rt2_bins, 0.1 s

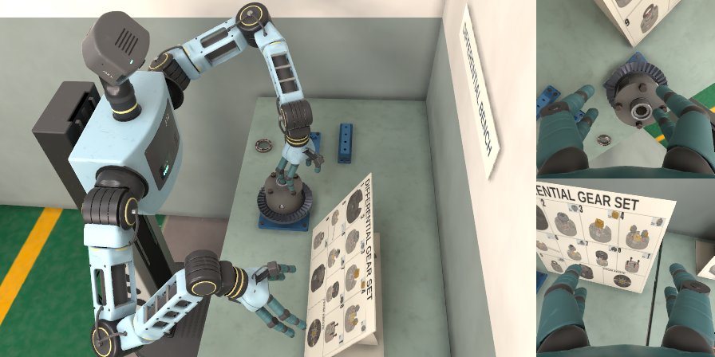R 469 -341 260, 69 19 -70, 27 -96 0, 112, tips 18 -66 131, 19 65 131, -19 65 132, -19 -66 131. L 444 86 176, 0 0 -100, -68 -74 0, 80, tips 19 47 131, 19 -49 132, -19 -48 131, -19 48 132. Base. Camera 576 -836 1223, -16 64 -75, 99 14 -8

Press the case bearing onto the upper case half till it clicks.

0 128 128 128 128 128 128 1 128 128 128 128 128 128 128 128 128 128 128 128 121 148 127 128 128 128 84 128 127 128 128 130 128 128 131 128 128 125 128 128 128 128
